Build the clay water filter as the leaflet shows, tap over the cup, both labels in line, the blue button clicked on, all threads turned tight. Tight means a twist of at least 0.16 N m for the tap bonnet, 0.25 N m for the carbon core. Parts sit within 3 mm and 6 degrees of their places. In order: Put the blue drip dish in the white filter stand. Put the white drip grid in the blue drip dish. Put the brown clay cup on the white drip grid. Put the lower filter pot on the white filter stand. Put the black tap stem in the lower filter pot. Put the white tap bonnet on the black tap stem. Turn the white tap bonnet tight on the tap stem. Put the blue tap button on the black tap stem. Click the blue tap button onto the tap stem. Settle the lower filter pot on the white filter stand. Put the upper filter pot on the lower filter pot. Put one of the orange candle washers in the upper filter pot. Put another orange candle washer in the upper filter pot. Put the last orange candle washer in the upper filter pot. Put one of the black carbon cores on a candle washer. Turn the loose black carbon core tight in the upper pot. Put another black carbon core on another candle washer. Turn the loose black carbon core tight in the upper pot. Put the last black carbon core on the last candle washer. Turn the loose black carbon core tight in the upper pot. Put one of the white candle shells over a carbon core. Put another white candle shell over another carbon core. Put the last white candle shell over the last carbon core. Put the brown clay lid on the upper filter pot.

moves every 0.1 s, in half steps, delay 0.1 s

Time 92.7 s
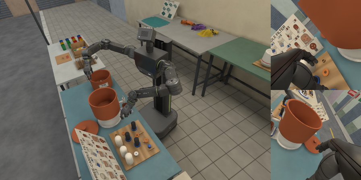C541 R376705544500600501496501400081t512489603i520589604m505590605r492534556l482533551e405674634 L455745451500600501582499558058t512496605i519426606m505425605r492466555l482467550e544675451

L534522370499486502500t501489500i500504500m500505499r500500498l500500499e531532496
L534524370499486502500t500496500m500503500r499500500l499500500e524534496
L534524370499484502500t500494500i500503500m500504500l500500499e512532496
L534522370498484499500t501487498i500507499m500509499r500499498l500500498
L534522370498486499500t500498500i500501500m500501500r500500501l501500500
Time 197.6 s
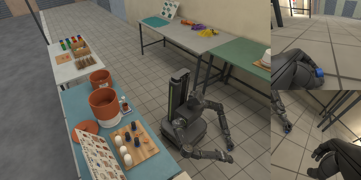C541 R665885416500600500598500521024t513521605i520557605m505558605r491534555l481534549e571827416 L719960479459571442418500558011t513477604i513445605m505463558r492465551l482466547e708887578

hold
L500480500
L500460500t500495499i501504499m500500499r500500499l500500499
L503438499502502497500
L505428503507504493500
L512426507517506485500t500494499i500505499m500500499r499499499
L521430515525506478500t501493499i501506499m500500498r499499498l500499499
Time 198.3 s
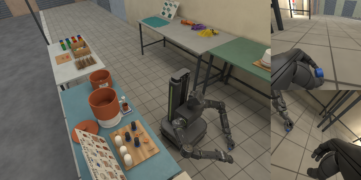C541 R665885416500600500598500521024t513521605i520557605m505558605r491534555l481534549e571827416 L719952479460572444419501558010t513477604i513445605m506463557r492465550l482466546e713879579

L526434519531508472500t501492498i501507498l501499498
L529438521534508472500i501508498m500500498r500499498e536404484
L528440520535508470500i501509498m500499498l500499498e527416484
L528442520535508470500
L524440518535510470500
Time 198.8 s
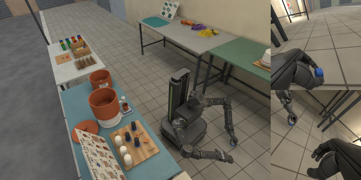C541 R665885416500600500598500521024t513521605i520557605m505558605r491534555l481534549e571827416 L725939483473588462422503562009t513476604i513445605m506463554r491464548l482465544e722858576

L524440518535510470500
L524440518535510470500
L524442518535508470500
L524442518535508470500
L523442517534508472500
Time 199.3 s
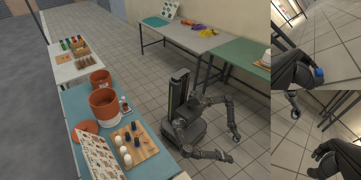C541 R665885416500600500598500521024t513521605i520557605m505558605r491534555l481534549e571827416 L731927488491599487427503568010t513476604i513445605m506462553r491464548l481465543e724848576

L523442517534510472500
L523446517533508473500e505470484
L516462512524506480500
hold
hold
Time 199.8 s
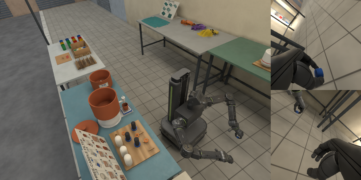C541 R665885416500600500598500521024t513521605i520557605m505558605r491534555l481534549e571827416 L736916492511599510431500572010t513476604i513446605m506462553r491464548l481465543e725842574

L500496500
hold
hold
R498496499 L500496500
R498492499 L500492500
R498484499e500488500 L500484500e501486498
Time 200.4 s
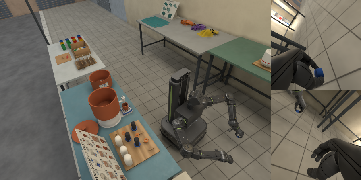C541 R665885416500600500598500521024t513521605i520557605m505558605r491534555l481534549e571827416 L737915493512599512431500573010t513476604i513446605m506462553r491464548l481465543e725841574

R499476502e502478501 L500476500e500476496
R499466502e502466501 L500466500e500464496
R499460502e502462501 L500460500e501460498
R500450500e500458500 L498450499e500458500
R500444500e500454500 L497442501e499454502
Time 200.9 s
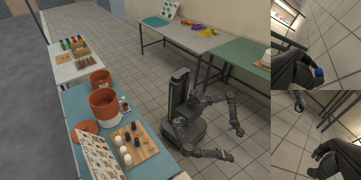C541 R665878416500600500598500521024t513521605i520557605m505558605r491534555l481534549e570822417 L737909493512599512431500573010t513476604i513446605m506462553r491464548l481465543e725836574

R500446500e500452500 L497444501e500452500
R499446502e500452500 L499446502e500450500
R499450502e500452500 L500450500e501452498
R499450502e500452500 L500450500e501452498
R498450499e501452498 L500450500e501452498
